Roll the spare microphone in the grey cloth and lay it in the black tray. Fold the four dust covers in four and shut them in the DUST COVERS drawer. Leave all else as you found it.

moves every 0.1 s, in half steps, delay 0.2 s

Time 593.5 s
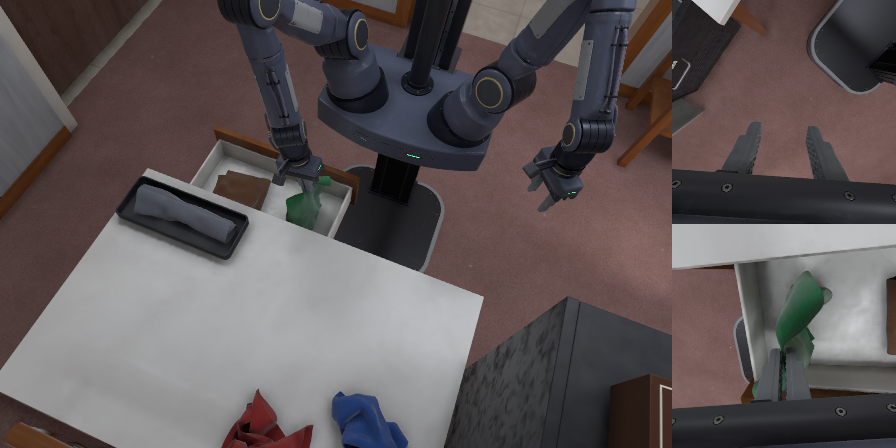C562 R496779421519598493409520536004e470646440 L628734391500600500477500597045e628620446

hold
R517496495
R534494489
R538494487501500502500
R531496490501500504500
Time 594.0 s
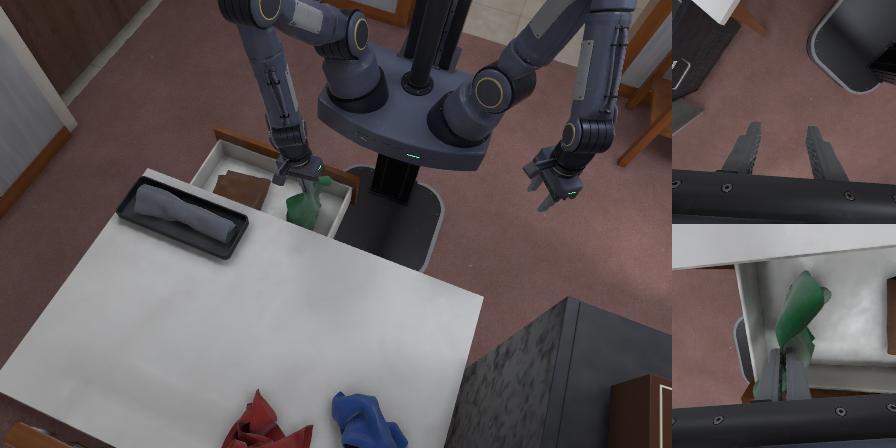C562 R498779421519598493409520536004e473645438 L628734391500600500477501597045e628620446

R521498494501500504500
R514500497
R504506499
R497516503
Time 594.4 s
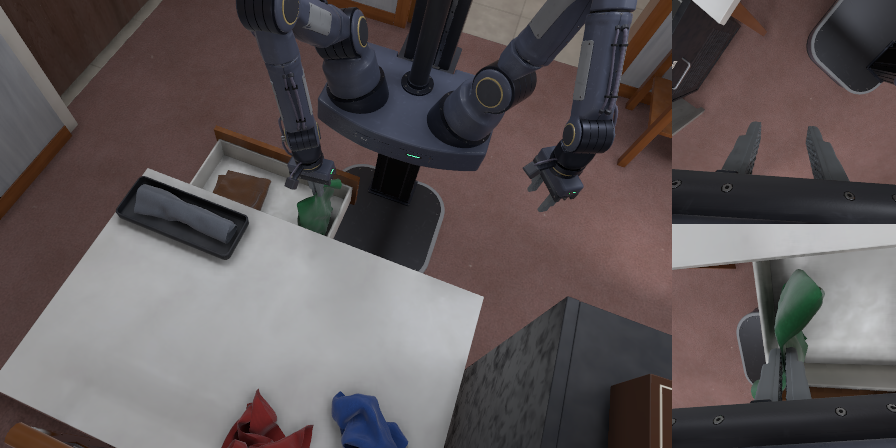C562 R503778419517598494409518536004e480644433 L629734390500600500477501597045e628620446

R490524506499500498500
R486528508
R482526509497500497500
R480522510497500497500
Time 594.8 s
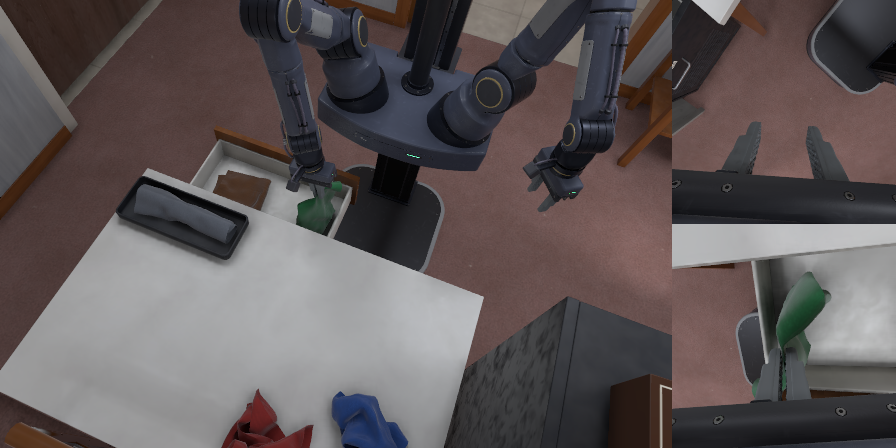C562 R502782419517598494409518536004e478648430 L629734390500600500477500597045e628620446

R475520512498500494500
R470520512498500494500
R469520514
R471520514499500496500
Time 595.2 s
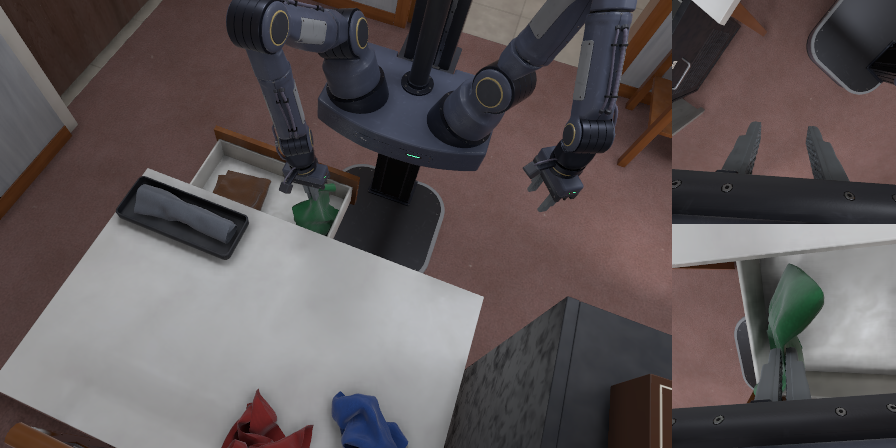C562 R498787421520598493409522536004e469654432 L629734390500600500477500597045e628620446

R473520513498500494500
R475522512497500493500
R477522511497500493500
R477522511497500493500
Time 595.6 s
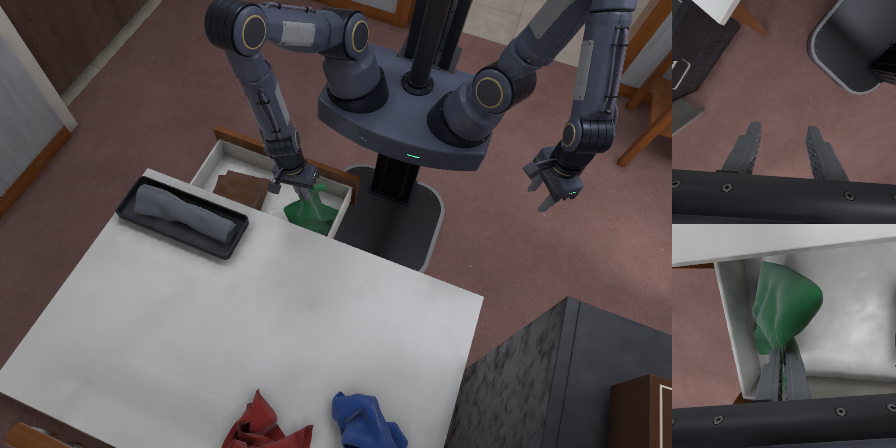C562 R492791423524597491410525536004e458660437 L628734390500600500477500597045e628620446

R477522511496500495500
R477524511496500495500
R478524509497500493500
R477524511497500493500e448546559
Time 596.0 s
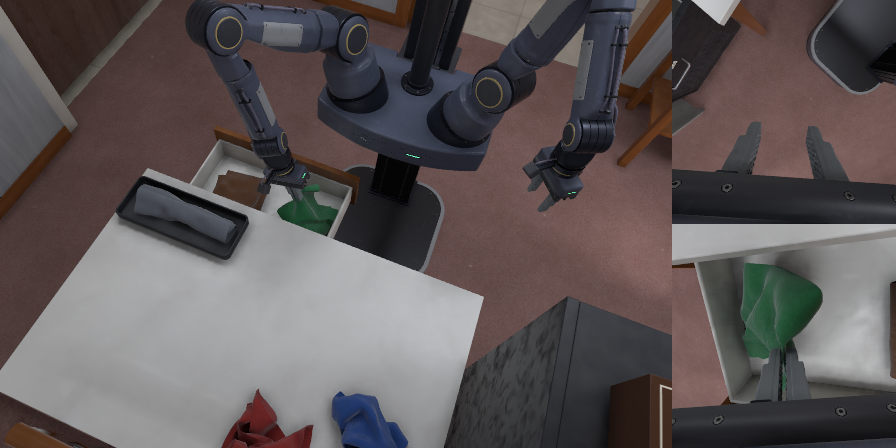C562 R487796425528595489411530535004e448667445 L628734391500600500477500597045e628620446

R475526512497502493500
R477526511497502493500
R477526511497500493500
R477526511496500495500
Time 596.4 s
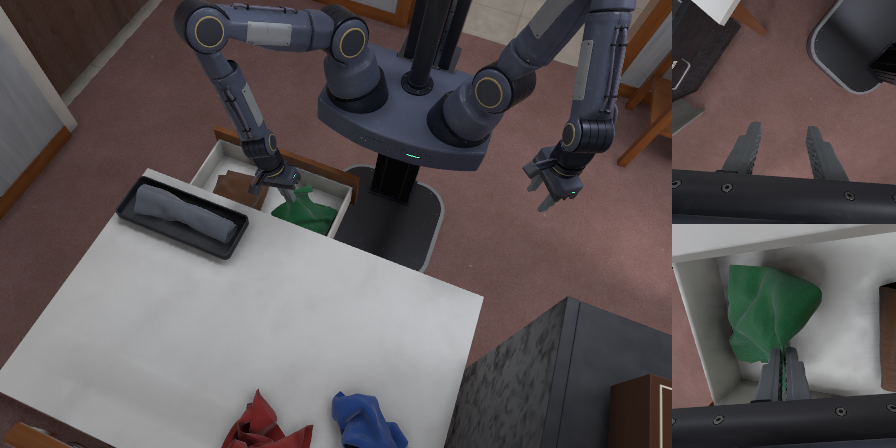C562 R482801427533594488413535535004e438676457 L628734391500600500477501597045e628620446

R477526511498500494500
R476528510497500493500
R477526511497500493500
R477526511495500493500
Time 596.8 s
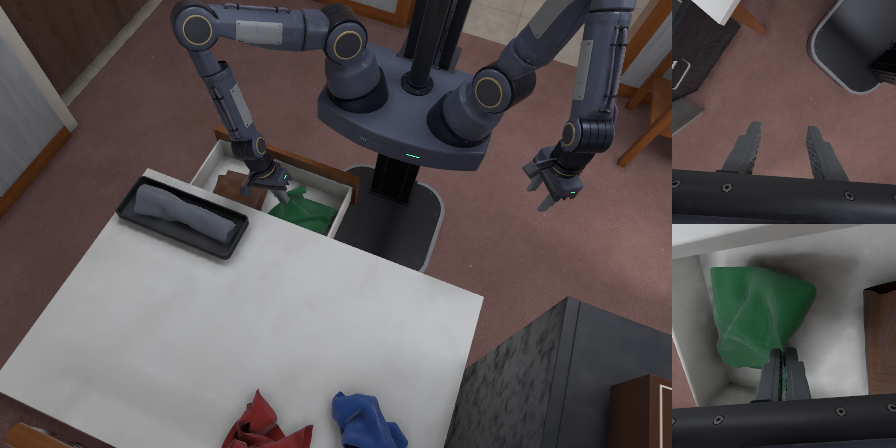C562 R477807429537592486415540534004e432686469 L628734390500600500477500597045e628620446

R478522511498500494500
R480522510498500494500
R480522508498500494500
R478522511496500495500
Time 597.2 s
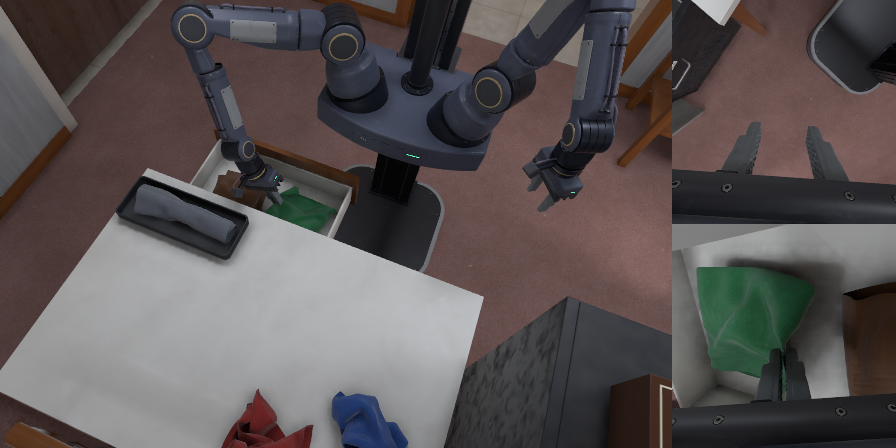C562 R472812431542589484417545533004e430694479 L628734391500600500477501597045e628620446

R480520510498500494500
R482518509498500494500
R489510504
hold
